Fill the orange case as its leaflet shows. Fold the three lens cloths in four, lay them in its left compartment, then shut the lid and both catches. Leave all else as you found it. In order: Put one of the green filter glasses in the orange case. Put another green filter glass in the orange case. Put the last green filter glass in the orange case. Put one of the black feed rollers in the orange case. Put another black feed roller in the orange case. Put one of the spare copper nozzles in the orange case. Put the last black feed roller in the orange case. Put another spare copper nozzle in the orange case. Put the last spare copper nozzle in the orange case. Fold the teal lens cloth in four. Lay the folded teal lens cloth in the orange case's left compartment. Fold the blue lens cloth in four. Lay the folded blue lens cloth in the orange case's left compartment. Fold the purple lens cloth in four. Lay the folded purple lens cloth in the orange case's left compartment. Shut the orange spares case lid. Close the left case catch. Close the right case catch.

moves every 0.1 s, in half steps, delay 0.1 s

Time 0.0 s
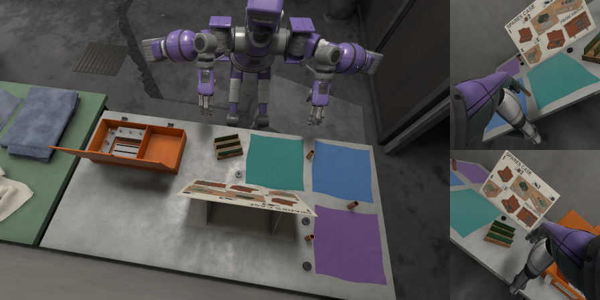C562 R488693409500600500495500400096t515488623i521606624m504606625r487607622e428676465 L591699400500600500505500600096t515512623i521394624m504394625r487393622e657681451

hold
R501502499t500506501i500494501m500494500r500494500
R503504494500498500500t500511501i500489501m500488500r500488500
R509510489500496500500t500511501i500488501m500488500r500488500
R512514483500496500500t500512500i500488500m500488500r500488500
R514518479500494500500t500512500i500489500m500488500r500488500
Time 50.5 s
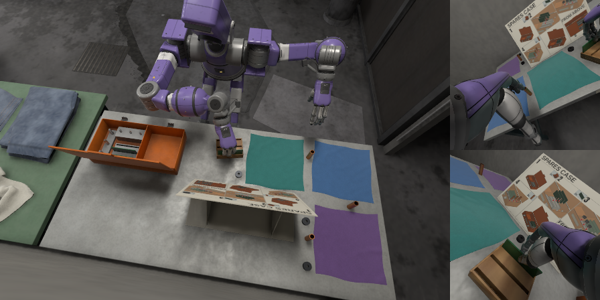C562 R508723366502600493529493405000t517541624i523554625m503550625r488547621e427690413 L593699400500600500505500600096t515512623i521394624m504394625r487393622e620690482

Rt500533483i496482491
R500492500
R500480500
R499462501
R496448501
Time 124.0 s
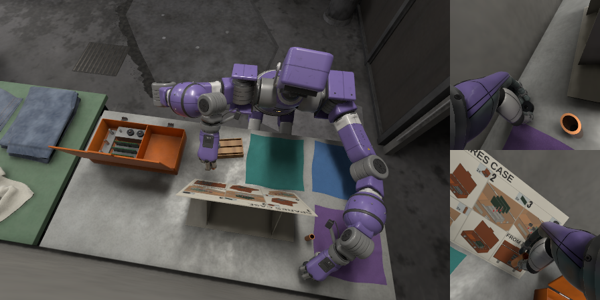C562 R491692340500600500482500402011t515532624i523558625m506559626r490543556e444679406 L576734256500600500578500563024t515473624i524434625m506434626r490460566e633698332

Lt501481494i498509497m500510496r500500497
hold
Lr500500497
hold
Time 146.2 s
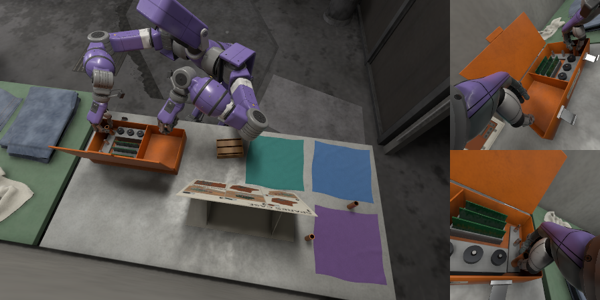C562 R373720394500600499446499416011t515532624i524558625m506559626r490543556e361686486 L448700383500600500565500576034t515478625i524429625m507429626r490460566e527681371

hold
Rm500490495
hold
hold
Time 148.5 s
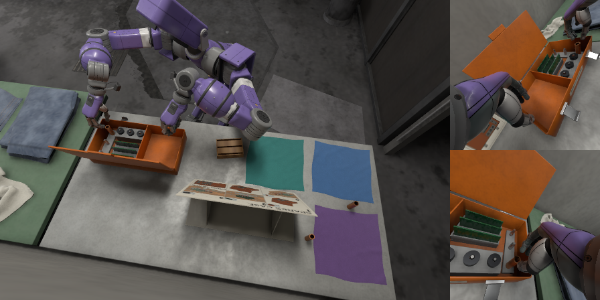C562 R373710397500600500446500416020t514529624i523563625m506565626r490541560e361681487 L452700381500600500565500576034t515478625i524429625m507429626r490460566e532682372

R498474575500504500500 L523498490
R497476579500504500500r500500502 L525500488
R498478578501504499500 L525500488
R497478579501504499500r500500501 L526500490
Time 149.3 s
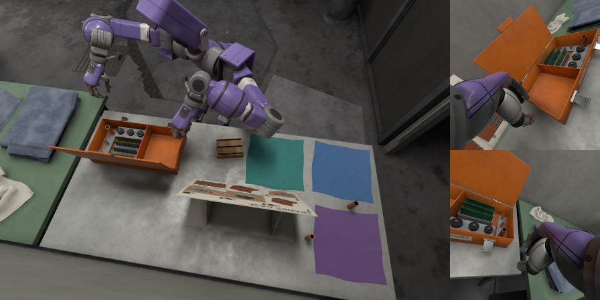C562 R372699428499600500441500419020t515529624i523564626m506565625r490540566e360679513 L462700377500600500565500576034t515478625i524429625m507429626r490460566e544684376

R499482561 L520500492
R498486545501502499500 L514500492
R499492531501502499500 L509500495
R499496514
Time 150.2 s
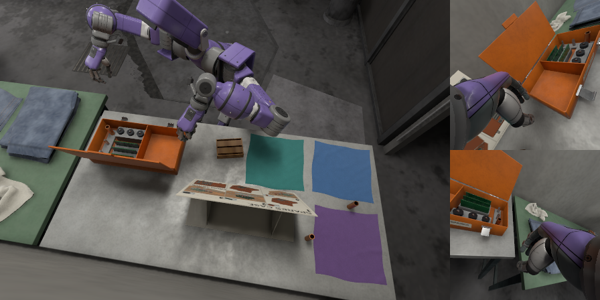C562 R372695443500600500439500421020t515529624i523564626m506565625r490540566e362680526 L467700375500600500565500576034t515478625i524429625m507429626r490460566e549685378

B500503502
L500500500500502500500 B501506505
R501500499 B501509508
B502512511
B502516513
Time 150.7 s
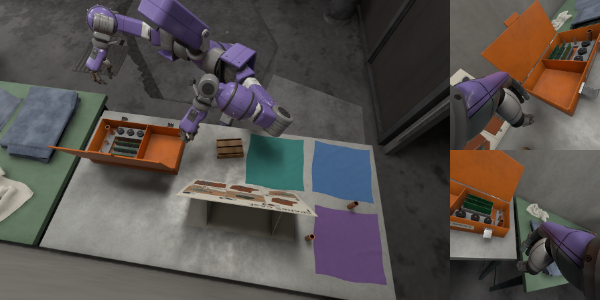C562 R374695440500600500440500420020t515529624i523564626m506565625r490540566e363680523 L470700373500600500565500576034t515478625i524429625m507429626r490460566e552685377

B502519515
B502521517
B503523520
B503526523
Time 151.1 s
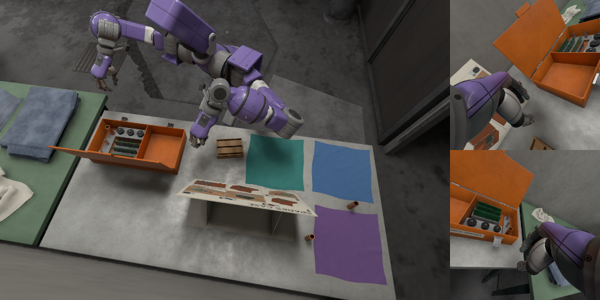C562 R382695430500600500444500417020t515529624i523564626m506565625r490540566e367680512 L481700367500600500561500579034t515478625i524429625m507429626r490460566e563685375

B503528524
B503531526
B503533528
B503534529
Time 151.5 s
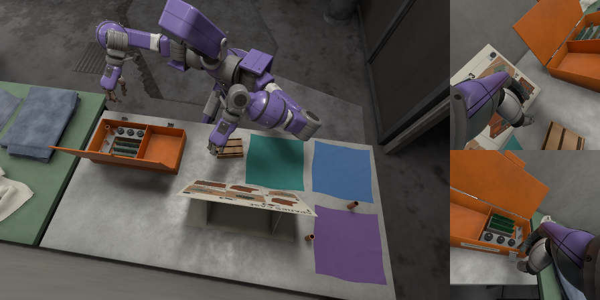C562 R395695414500600500450500414020t515529624i523564626m506565625r490540566e375680495 L499700359500600500555500583034t515478625i524429625m507429626r490460566e580685373

B504536530
B504538532
B504540533
B504540534
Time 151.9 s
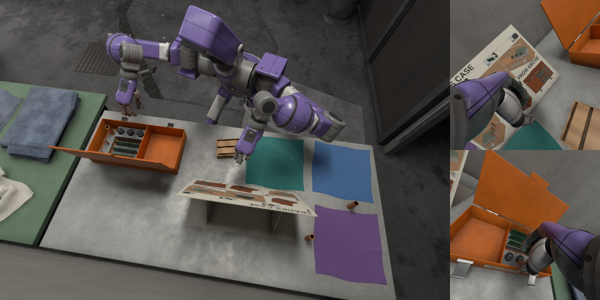C562 R414695396500600500457500410020t515529624i523564626m506565625r490540566e387680475 L522700350500600500548500588034t515478625i524429625m507429626r490460566e602685371

B504540534
B504540534
B504540534
B504541535
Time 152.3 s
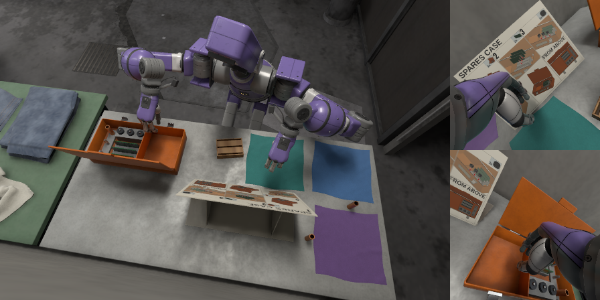C562 R438695378500600500467500406020t515529624i523564626m506565625r490540566e403680453 L550700342500600500539500592034t515478625i524429625m507429626r490460566e627685372

B504541535
B504539533
R499500501 B503538532
B503538532
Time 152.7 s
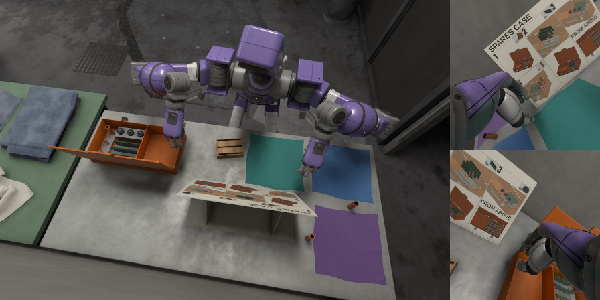C562 R463695362500600500477500403020t515529624i523564626m506565625r490540566e420680433 L578700338500600500529500596034t515478625i524429625m507429626r490460566e652685375

B504537531
B504534529
B504532527
B503530526
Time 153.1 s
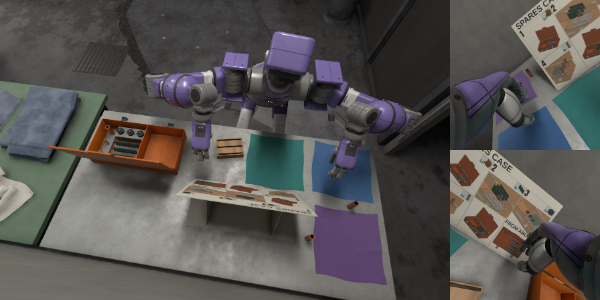C562 R487695349500600500486500401020t515529624i523564626m506565625r490540566e438680417 L604700336500600500520500598034t515478625i524429625m507429626r490460566e674685380

B503529525
B503527522
B503525520
B502522518
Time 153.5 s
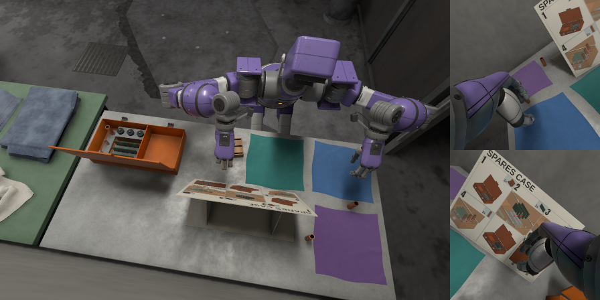C562 R507695341500600500493500400020t515529624i523564626m506565625r490540566e453680405 L624700337500600500513500599034t515478625i524429625m507429626r490460566e691685385

B502518516
B502516514
B502513511
B501510508
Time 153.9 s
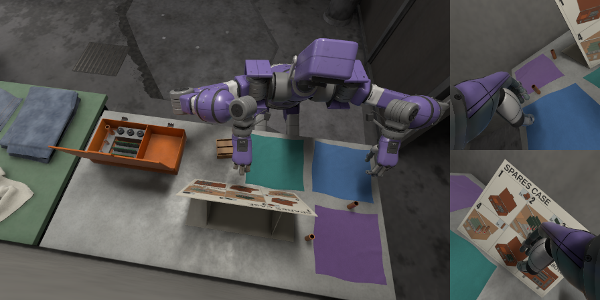C562 R520695337500600500498500400020t515529624i523564626m506565625r490540566e464680398 L638700338500600500508500600034t515478625i524429625m507429626r490460566e702685390

B500506505
B500503503
hold
hold
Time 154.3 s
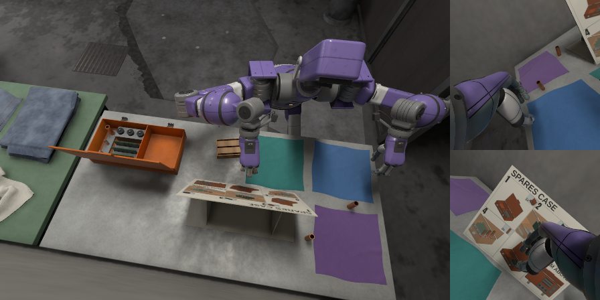C562 R525695336500600500499500400020t515529624i523564626m506565625r490540566e467680395 L643700339500600500507500600034t515478625i524429625m507429626r490460566e706685392

hold
hold
L499500499t500499500m500501500
L492500491500502500500
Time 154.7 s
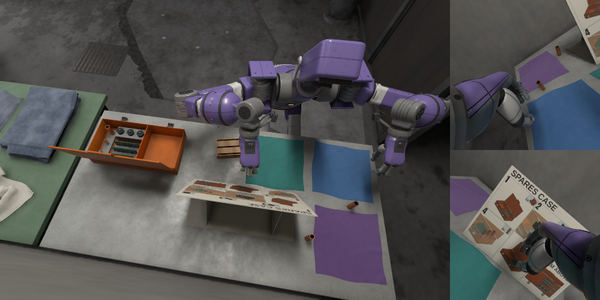C562 R525695335500600500499500400020t515529624i523564626m506565625r490540566e467680395 L643700339500600500506500600034t515478625i524429625m507429626r490460566e706685391

L482502484
L471504472500504500500
L460504463500506500500
L452504454500508500500
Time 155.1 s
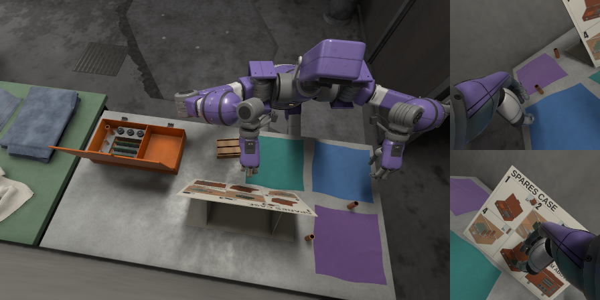C562 R525695335500600500499500400020t515529624i523564626m506565625r490540566e467680395 L638700334500600500509500600033t516477625i524429625m507430626r490460566e704685387

L445504450500510500500
L443504447499510501500
L441506445499510501500
L444506445499510499500
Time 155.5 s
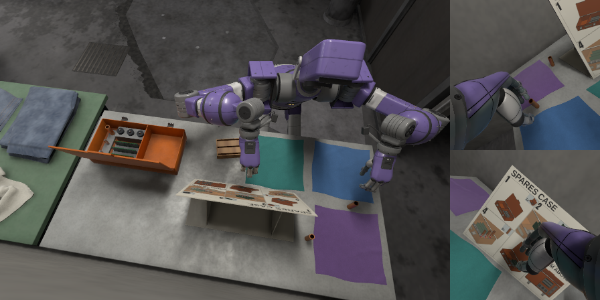C562 R525695335500600500499500400020t515529624i523564626m506565625r490540566e467680395 L627701323500600501516500599032t516477625i524429625m507430626r490460566e695685375

L444506445499510499500e452496454
L441506445499508501500e449494457
L443504447499508501500
L444504445499510501500
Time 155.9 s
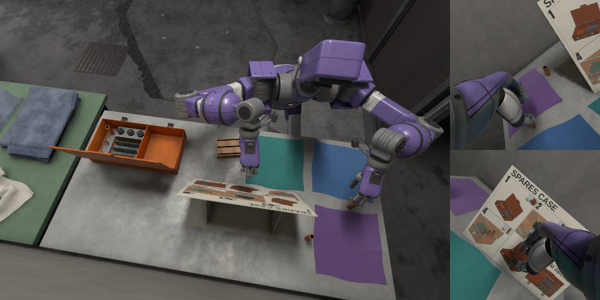C562 R525695335500600500499500400020t515529624i523564626m506565625r490540566e467680395 L614702312500600501522499597032t516477625i524429625m507430626r490460566e685685364

L444506445497510500500
L444506445497510500500
L446506447499510501500
L446510447499510501500
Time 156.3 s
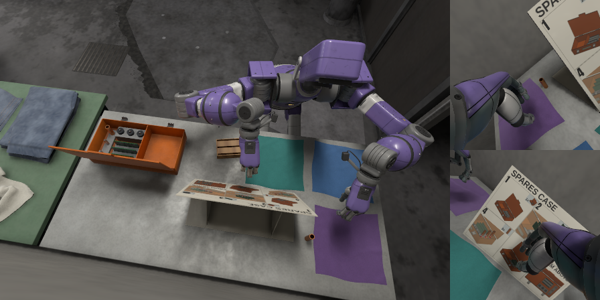C562 R525695335500600500499500400020t515529624i523564626m506565625r490540566e467680395 L603703300500600500530500596032t516477625i524429625m507430626r490460566e673685356

L446512444499510501500
L446514444500510500500
L448514444497510500500
L450518446497510500500e440496485
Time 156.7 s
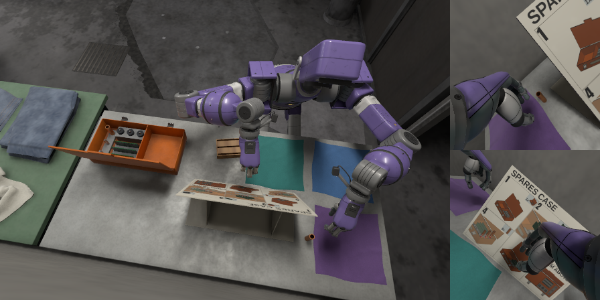C562 R525695335500600500499500400020t515529624i523564626m506565625r490540566e467680395 L591706288500600501537499593032t516477625i524429625m507430626r490460566e660685351

L451522450499510501500
L462530462499506501500
L475540476
L486538488
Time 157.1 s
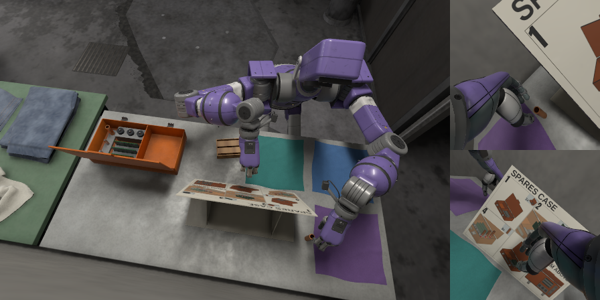C562 R525695335500600500499500400020t515529624i523564626m506565625r490540566e467680395 L582712279500600501542499591032t516477625i524429625m507430626r490460566e647685348

L493528495
L496516498
hold
L500500500
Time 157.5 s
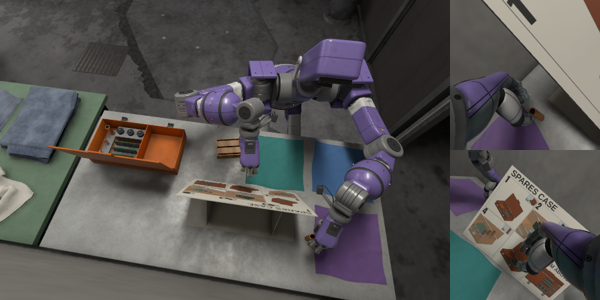C562 R525695335500600500499500400020t515529624i523564626m506565625r490540566e467680395 L580717278500600500542500591032t516477625i524429625m507430626r490460566e645689347

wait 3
L500502500
L501506501
L501510501
L500512503
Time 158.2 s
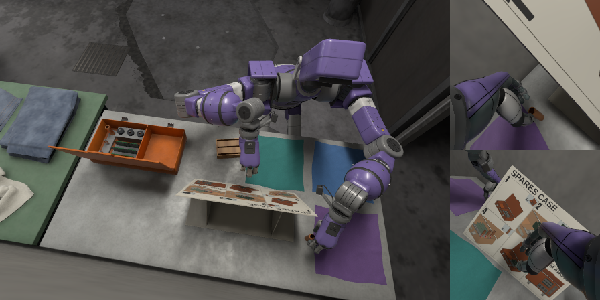C562 R525695335500600500499500400020t515529624i523564626m506565625r490540566e467680395 L580718278500600500542500591032t516477625i524429625m507430626r490460566e646689347

L500512503
L500512503
L500512503
L499512501
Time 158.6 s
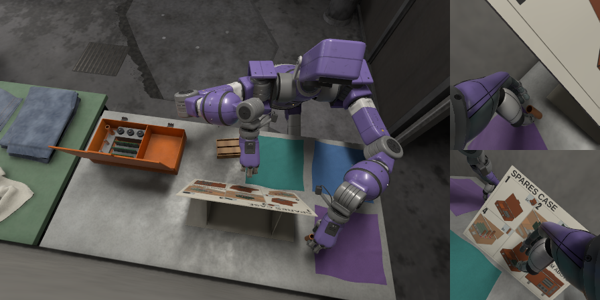C562 R525695335500600500499500400020t515529624i523564626m506565625r490540566e467680395 L580720279500600500542500591032t516477625i524429625m507430626r490460566e646691348

L500512500
L500512503
L500512503
L500512503
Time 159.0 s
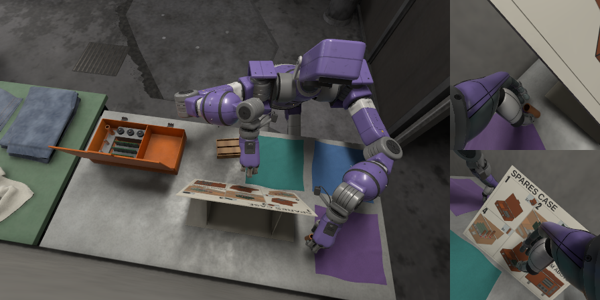C562 R525695335500600500499500400020t515529624i523564626m506565625r490540566e467680395 L580723279500600500542500591032t516477625i524429625m507430626r490460566e647692348

L501510501
L501508501
hold
L500500500
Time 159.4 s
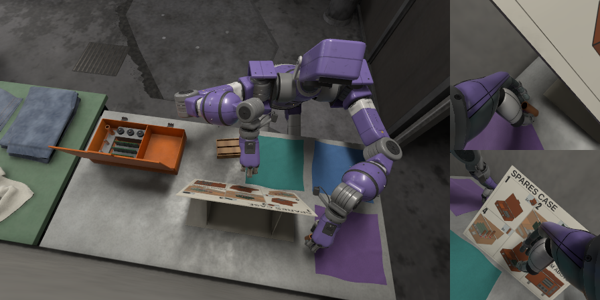C562 R525695335500600500499500400020t515529624i523564626m506565625r490540566e467680395 L580725279500600500542500591032t516477625i524429625m507430626r490460566e648693348

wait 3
Lt499494500i500504500m500506500
hold
Li500504500m500506500
Lt500495500i500504500m500506500
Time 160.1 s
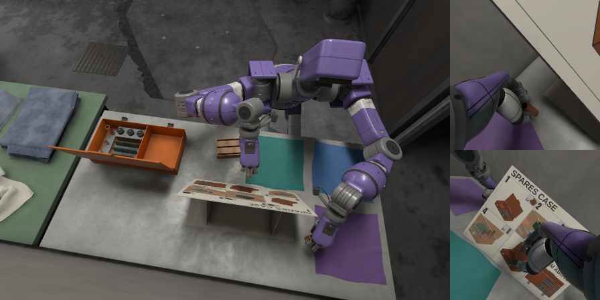C562 R525695335500600500499500400020t515529624i523564626m506565625r490540566e467680395 L580724279500600500542500591023t515472625i524433625m507435626r490460566e648693348

Lt500495500i500504500m500506500
Li500504501m500506500
Lt500500499i500504500m500501499
Li500505500
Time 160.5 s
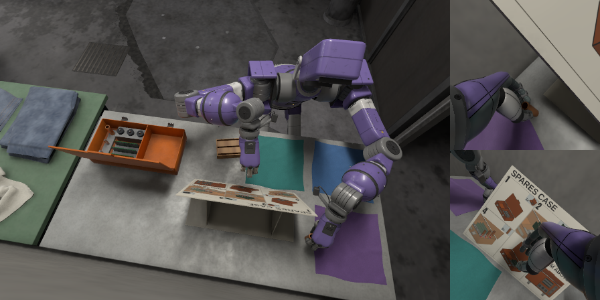C562 R525695335500600500499500400020t515529624i523564626m506565625r490540566e467680395 L580724279500600500542500591016t515469625i524437625m507439626r490460566e648693348

Lt500497500i500503500m500503499
Lt501491498i499503499m499506498r500500499
Lt501485496i499505498m499508498r500500497
hold
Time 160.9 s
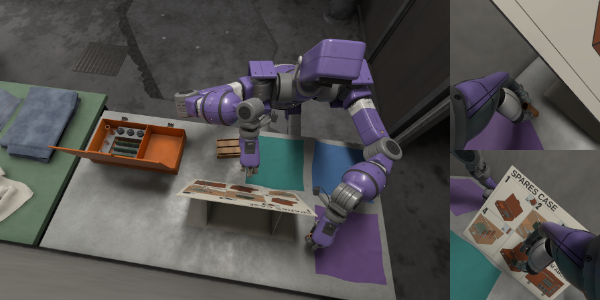C562 R525695335500600500499500400020t515529624i523564626m506565625r490540566e467680395 L580724279500600500542500591013t515469625i524440626m506441626r490460566e648693348

Li499506498r500500497
Lr500500497
hold
Lr500500497
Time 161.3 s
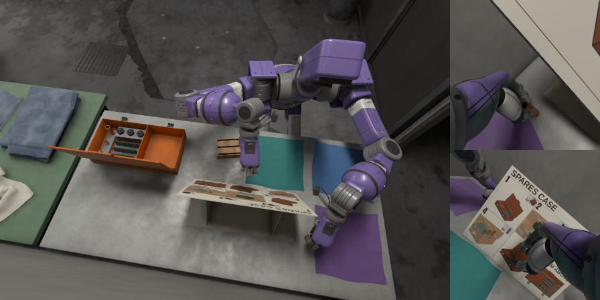C562 R525695335500600500499500400020t515529624i523564626m506565625r490540566e467680395 L580724279500600500542500591012t515467624i524440625m506441626r490460561e648693348

hold
Lr500499497
hold
hold
L501486499t500488497r500499498
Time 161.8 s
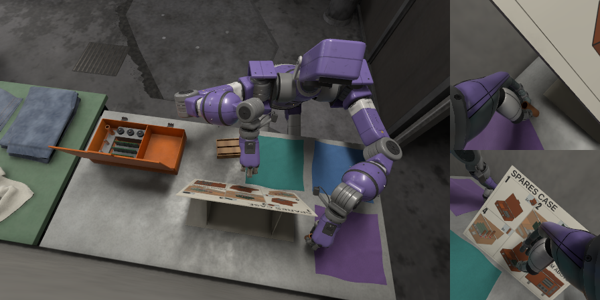C562 R525695335500600500499500400020t515529624i523564626m506565625r490540566e467680395 L580724279500600500542500591012t515467624i524440625m506441626r490459558e648693348

L501468499
L503444500
L507432505e501458501
L526430517500496500500
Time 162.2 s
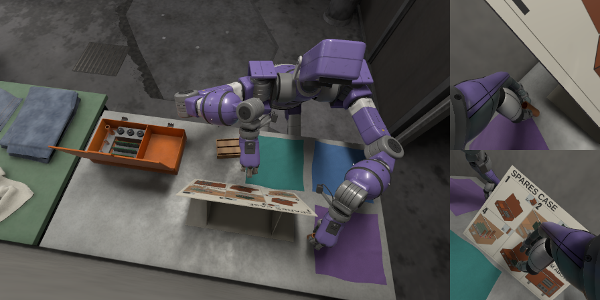C562 R525695335500600500499500400020t515529624i523564626m506565625r490540566e467680395 L581716279500600500542500591012t515467624i524440625m506441626r490458556e647690348

L548438529500490500500
L568446541500486500500
L577454548501484499500t500487495i499507497m500507496r499499500
L580458548501484499500t500485495i499508497m500508496
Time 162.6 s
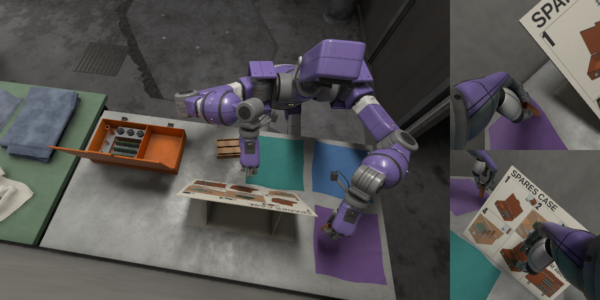C562 R525695335500600500499500400020t515529624i523564626m506565625r490540566e467680395 L592704286500600499534501594012t515467624i524440625m506441626r490458556e656684350

L580460548503484500500t500483494i498509497m500509496e572482531
L584464553501484501500
L584472556501484499500
L584484556501486499500
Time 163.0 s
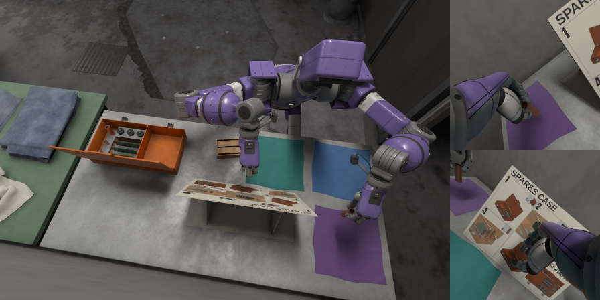C562 R525695335500600500499500400020t515529624i523564626m506565625r490540566e467680395 L609696297500600499523501597011t514467624i523440625m506442626r489457556e671681356

L584492559503488500500
L585498560503488500500
L587498561501488499500
L585498560501488499500e564500563
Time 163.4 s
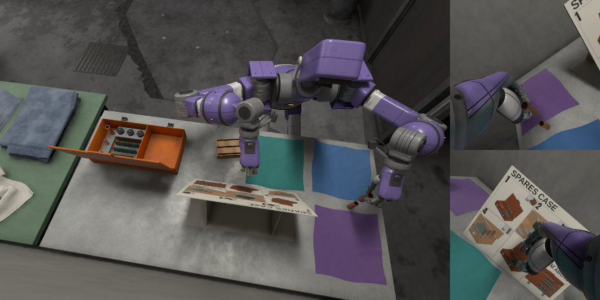C562 R525695335500600500499500400020t515529624i523564626m506565625r490540566e467680395 L625694308500600499515501599011t514467624i523440625m506442626r489457556e686682366

L585498560503486500500
L587498561503486500500
L585498560501488499500
L585498560501488499500
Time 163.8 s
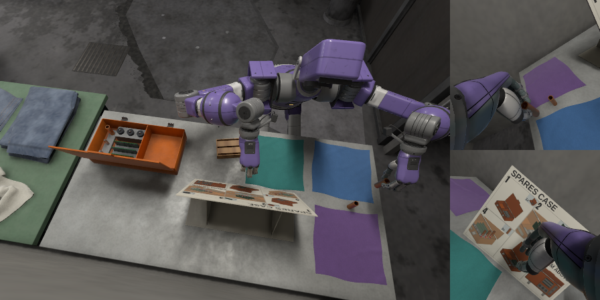C562 R525695335500600500499500400020t515529624i523564626m506565625r490540566e467680395 L645694322500600500504500600011t514467624i523440625m506442626r489457556e700683380

L585498560500488500500
L585498560501488501500
L584496561503488500500
L583496560501488499500
